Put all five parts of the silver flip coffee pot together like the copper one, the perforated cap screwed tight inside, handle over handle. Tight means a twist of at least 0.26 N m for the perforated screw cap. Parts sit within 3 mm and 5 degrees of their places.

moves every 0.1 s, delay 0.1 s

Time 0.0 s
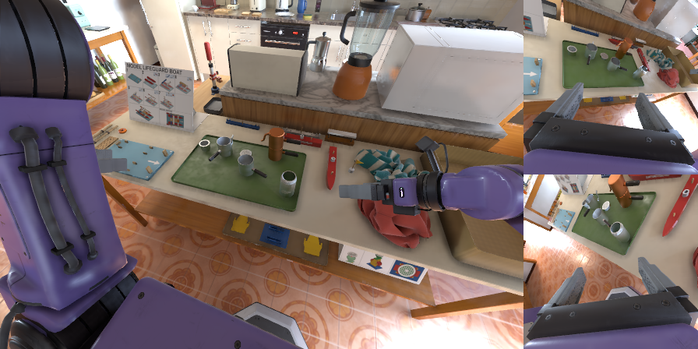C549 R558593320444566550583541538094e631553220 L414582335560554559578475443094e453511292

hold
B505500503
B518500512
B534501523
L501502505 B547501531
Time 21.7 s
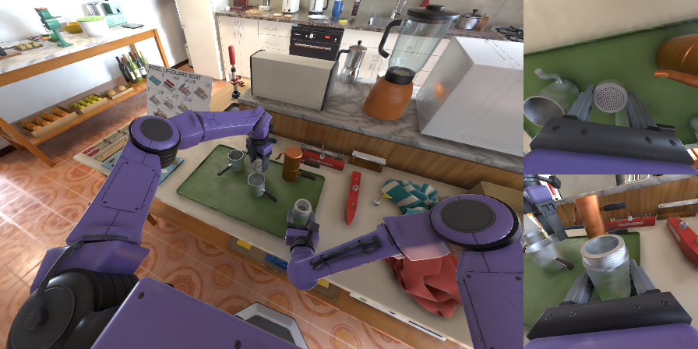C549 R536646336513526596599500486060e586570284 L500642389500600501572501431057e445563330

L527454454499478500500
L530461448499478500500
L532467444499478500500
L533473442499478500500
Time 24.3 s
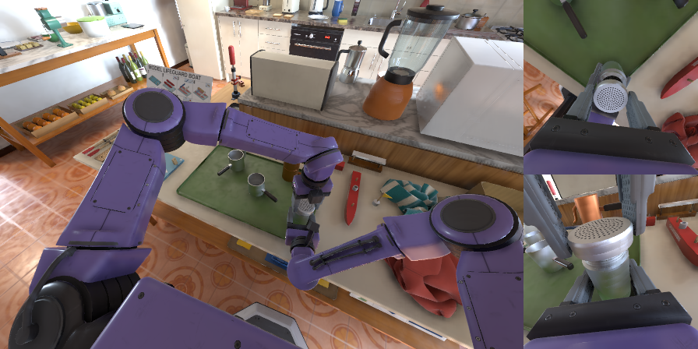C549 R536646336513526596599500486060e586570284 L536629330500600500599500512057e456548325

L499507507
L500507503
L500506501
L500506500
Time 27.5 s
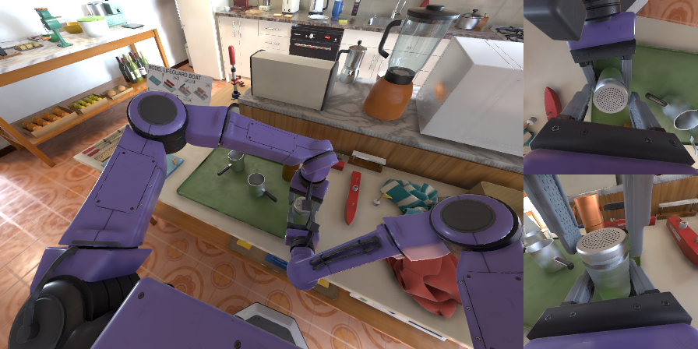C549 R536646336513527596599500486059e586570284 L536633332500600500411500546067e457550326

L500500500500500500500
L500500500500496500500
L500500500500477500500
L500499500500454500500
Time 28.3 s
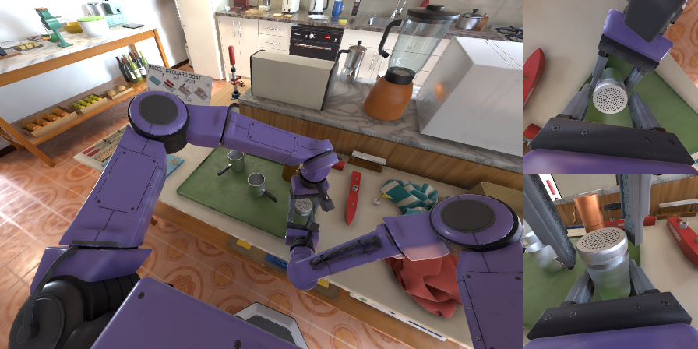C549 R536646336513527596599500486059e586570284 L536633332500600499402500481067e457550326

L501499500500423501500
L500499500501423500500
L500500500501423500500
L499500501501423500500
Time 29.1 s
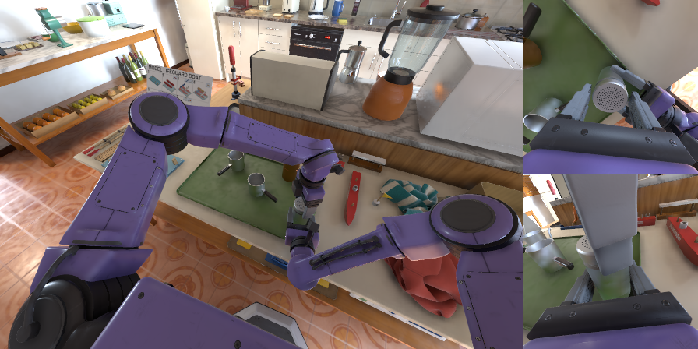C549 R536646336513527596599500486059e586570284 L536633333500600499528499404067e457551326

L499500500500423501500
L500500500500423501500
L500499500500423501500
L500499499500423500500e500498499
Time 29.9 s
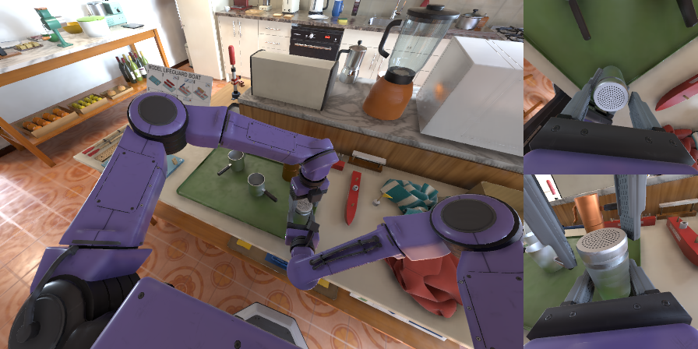C549 R536646336513527596599500486059e586570284 L536632333500600499593500537067e456551326

L500500500500446501500
hold
L500500500500487500500
hold
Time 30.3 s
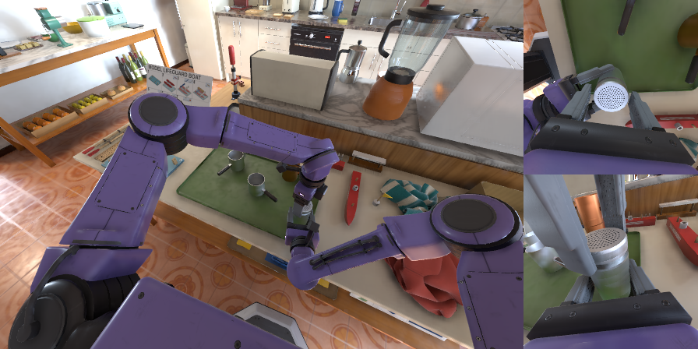C549 R536646336513527596599500486059e587570284 L536632333500600499559501581067e456551326

hold
hold
L500500499500500500460
L500500499500500500460
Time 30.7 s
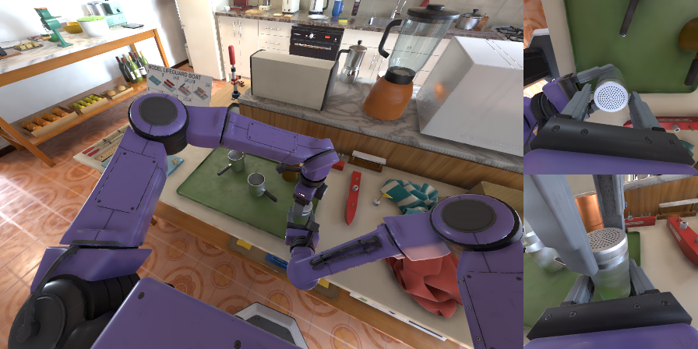C549 R536646336513527596599500486059e587570284 L536632333500600499558501582066e456551326

L499500499500500500460
L499500500500500500490
L499500500500504500490
L500500500500523500490
L500500500500545500500
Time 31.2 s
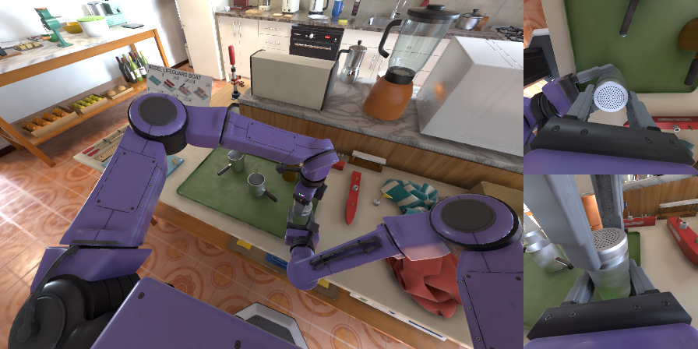C549 R536646336513526596599500486059e586570284 L536632333500600500559500581058e456551326

L500500500500563500500
L500500500500572500500
L500500499500576500500
L500500499500577500500
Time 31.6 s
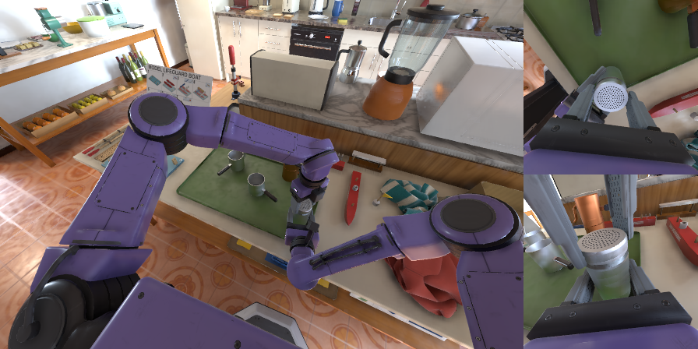C549 R536646336513527595599500486059e586570284 L536632333500600500592500538058e456551326

L500500499500577500500
L500500500499577499500
L500500500499577499500
L500500500499577499500
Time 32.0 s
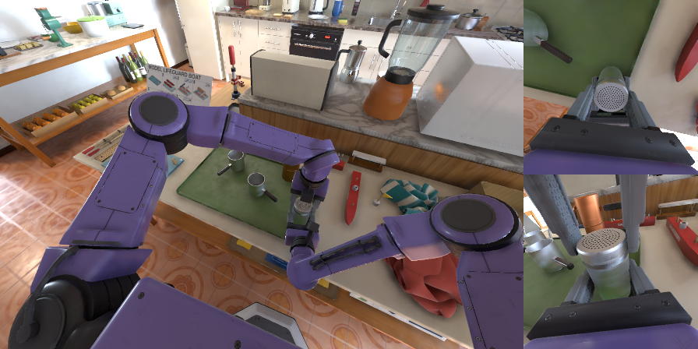C549 R536646336513526596599500486059e586570284 L536633333499600500591501458058e457550326

L500500499499577499500
L500500499499577499500
L500500499499577500500
L500500499499577500500
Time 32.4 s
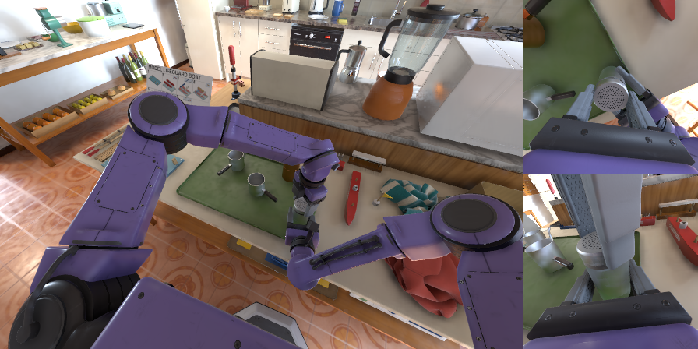C549 R536646336513527595599500486059e586570284 L536633333500600501530501405058e457550326

L500500499499577500500
L500500499498577500500
L500500499498577500500
L500500499498577500500
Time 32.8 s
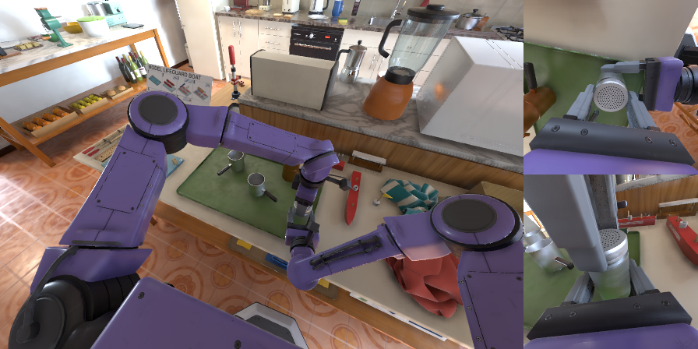C549 R536646336513527595599500486059e587570284 L536633333500600501441501419058e456550326

L500500499499577500500
L500500499499577501500
L500500499500577501500
L500500499500574501500
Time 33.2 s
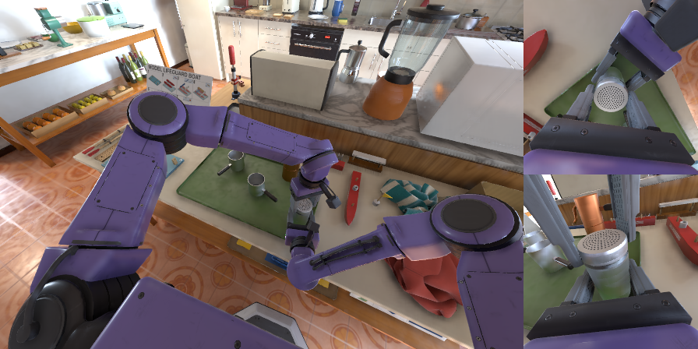C549 R536646336513527596599500486059e586570284 L536633333501600500402501479058e456550326

L500500499500554500500
L499500499500532500500
hold
hold
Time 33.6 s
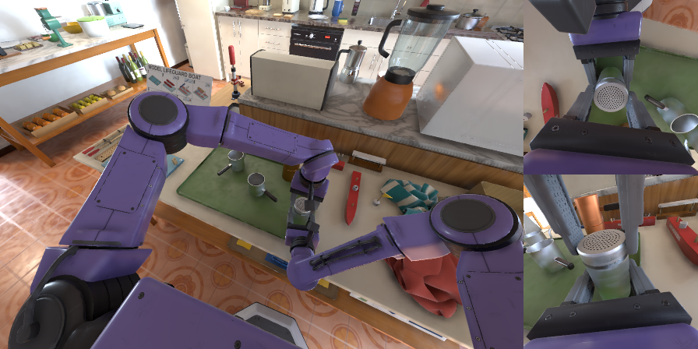C549 R536646336513526596599500486059e586570284 L536633333500600500410500544058e456550326

hold
hold
L500500500500499501510
hold
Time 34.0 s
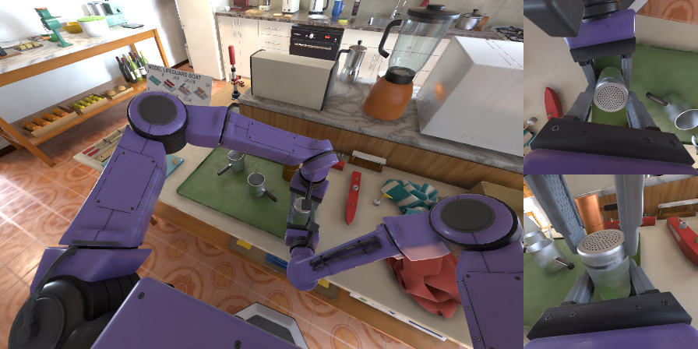C549 R536646336513526596599500486059e586570284 L536633333501600500412501547058e456550326

hold
hold
L500499500500496500500
L500499500500478500500
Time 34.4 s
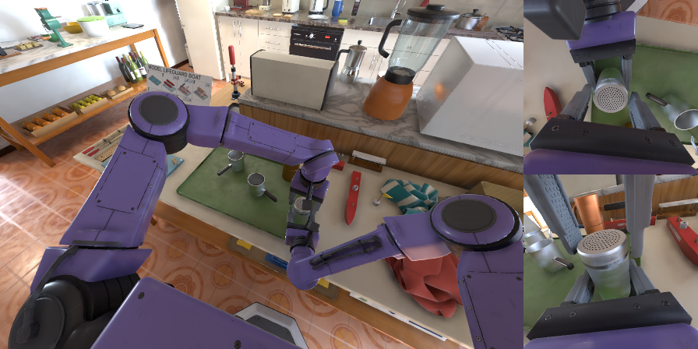C549 R536646336513527596599500486059e586570284 L536633333500600500411500546068e457550326

L500499500500457500500e501497499
L500500500500440500500
L500500500500432500500
L500500500500429500500
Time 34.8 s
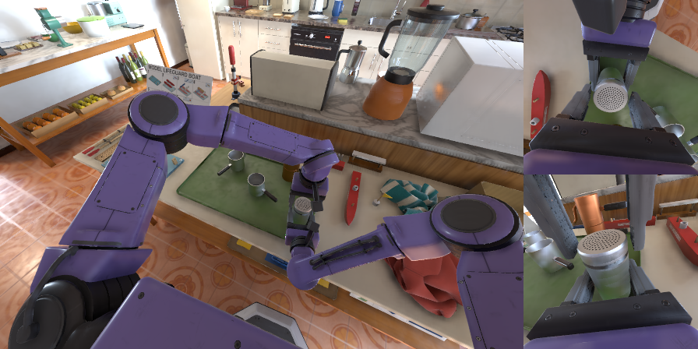C549 R536646336513527596599500486059e586570284 L536633333500600500401500513068e457550326

L500500500500428500500
L500500500500427500500
L500500500500427500500
L500500500500427500500
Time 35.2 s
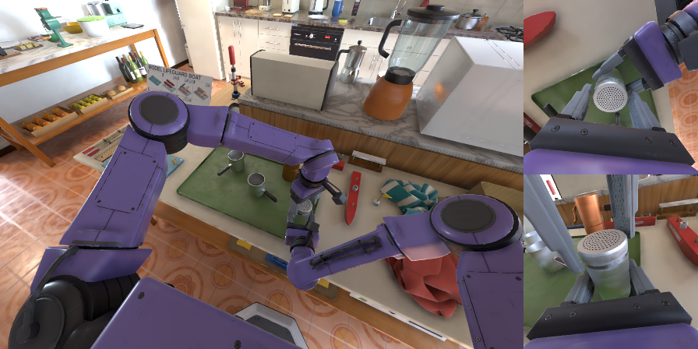C549 R536646336513527596599500486059e586570284 L536633333500600500420500440068e457550326

L500500499500427500500
L500500499500427500500
L500500499500427500500
L500500500500427501500
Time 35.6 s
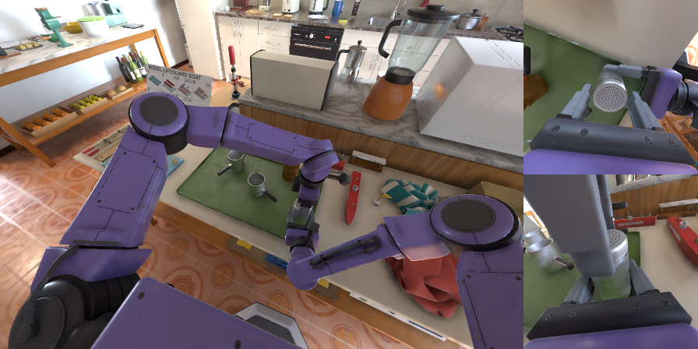C549 R536646336513527596599500486059e586570284 L536633333500600499496499400068e456551326

L500500500500427501500e501498499
L500500500500427501500
L500500500501428500500
L500500500501428500500
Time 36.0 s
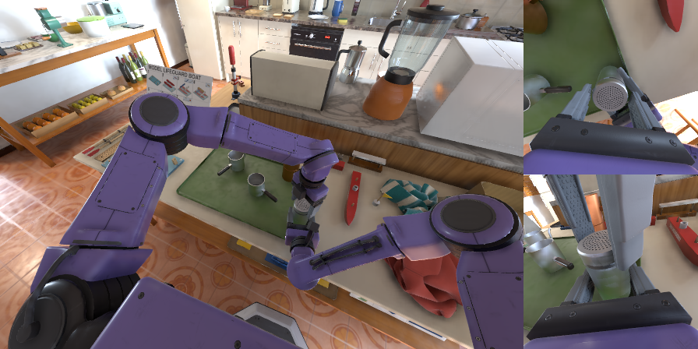C549 R536646336513527596599500486059e586570284 L536633333500600499561500421068e457551326

L499500500500427500500
L500500500500427500500
L500500500500427500500
L500499500500427501500
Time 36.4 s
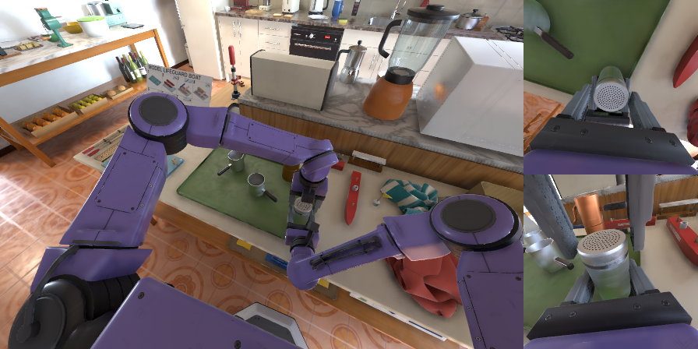C549 R536646336513527596599500486059e586570284 L536633333500600500600500497068e456551326

L500499500500427501500
L500499500500427501500
L500500499500431500500
L500500500500449500500
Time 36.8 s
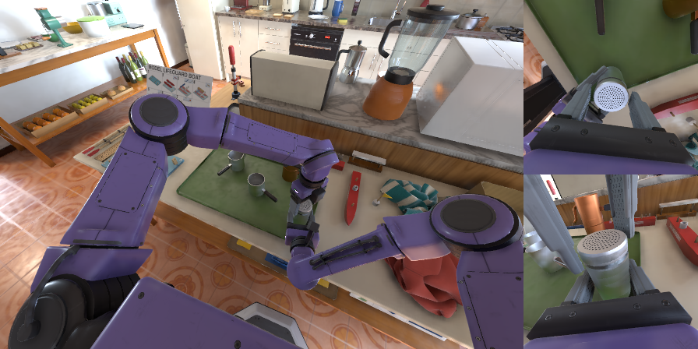C549 R536646336513527596599500486059e586570284 L536633333500600500579501561068e456552326

hold
hold
L500500500500496500500
hold
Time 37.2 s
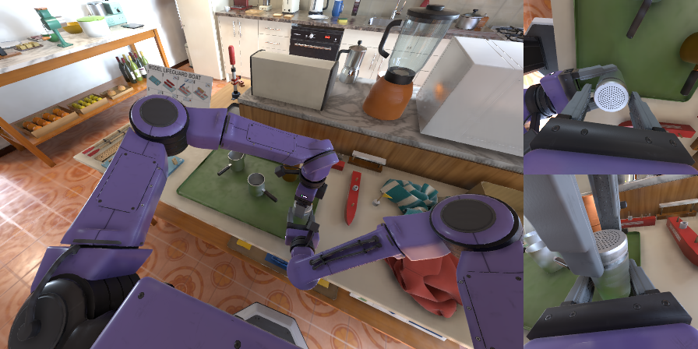C549 R536646336513527596599500486059e586570284 L536633333500600500546500589068e456552326

hold
hold
L500500500500500500460
L500500500500500500460
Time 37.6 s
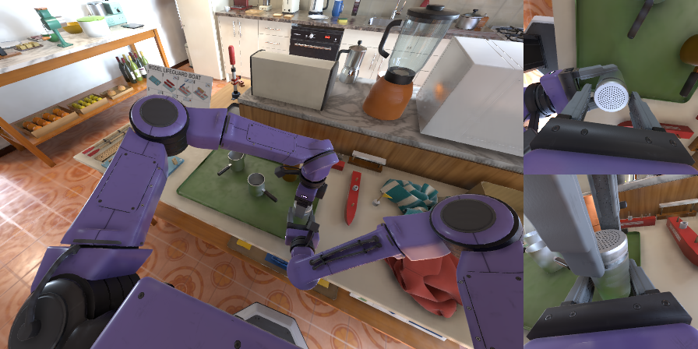C549 R536646336513526596599500486059e586570284 L536633333500600500544500590057e456552326

L500500499500500500460
L500500499500500500490
L500500499500504500490
L500500499500522500490
L500500500500543500500
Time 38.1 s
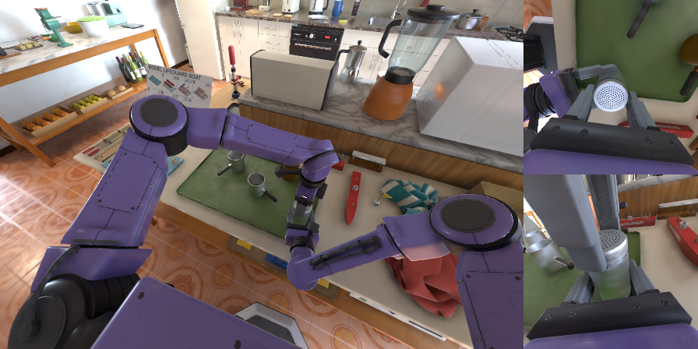C549 R536646336513526596599500486059e586570284 L536633333500600500549500587057e456552326

L500500500500560500500
L500500500500568500500
L500500500500570500500
L500500500499571500500
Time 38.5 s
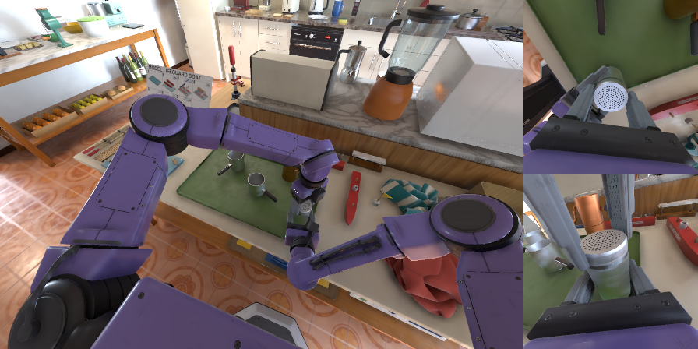C549 R536646336513527596599500486059e586570284 L536633333500600500589500546057e456552326

L500500499499572500500
L500500499499572500500
L500500499500572499500
L500500499499572499500
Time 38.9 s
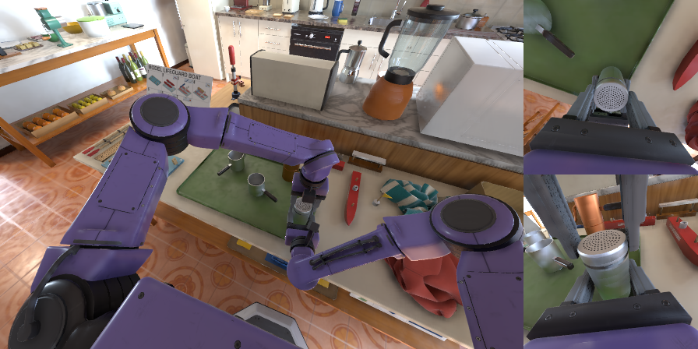C549 R536646336513527595599500486059e586570284 L536633333499600500596501471057e457551326

L500500499499572499500
L500500500499573500500
L500500499499573500500
L500500499499572500500
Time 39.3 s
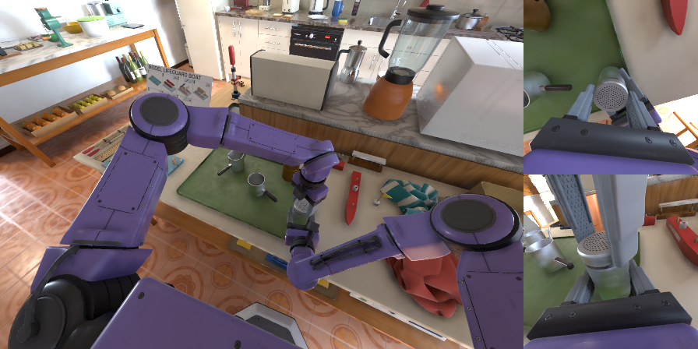C549 R536646336513527595599500486059e586570284 L536633333499600500547501412057e457551326

L500500499499572499500
L500500499498572500500
L500500499498572500500
L500500499498572500500
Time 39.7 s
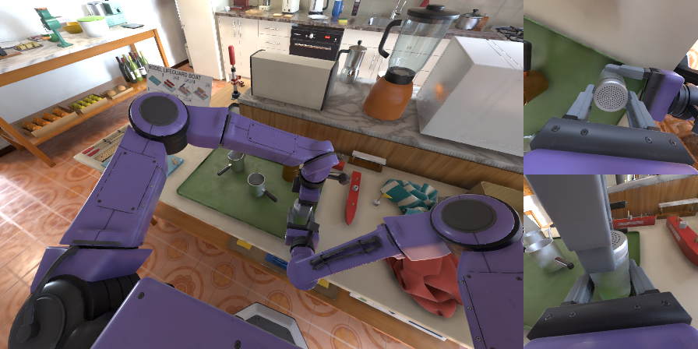C549 R536646336513527595599500486059e587570284 L536633333500600501462501407057e457551326

L500500499499572500500
L500500499499572500500
L500500499499572500500
L500500499499571501500
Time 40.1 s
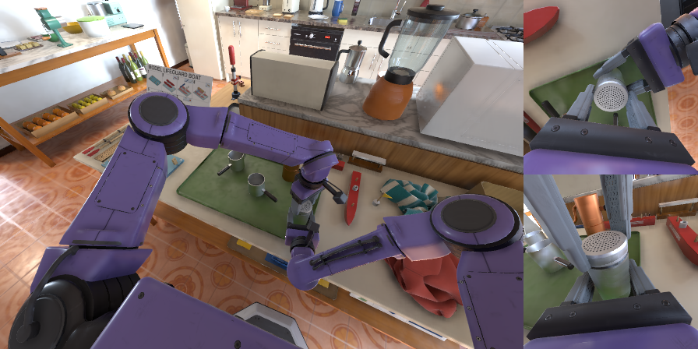C549 R536646336513527595599500486059e587570284 L536633333500600501408501460057e457551326

L500500499499566501500
L499500499499559501500
L499500499499549501500
L499500499500540500500
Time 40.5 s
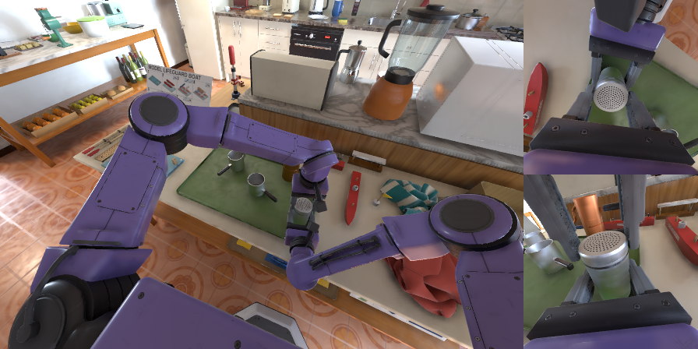C549 R536646336515526595599500485059e586570284 L536633333500600500402500518058e457551326

R500500500 L499500500500527500500
L500500500500516500500
hold
hold
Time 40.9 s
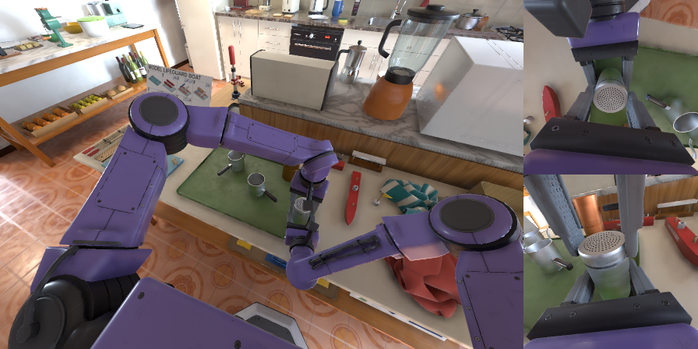C549 R536646336515527595599500485058e586570284 L536633333500600499410500544058e457551326

hold
hold
R499500500501498500528
hold
hold
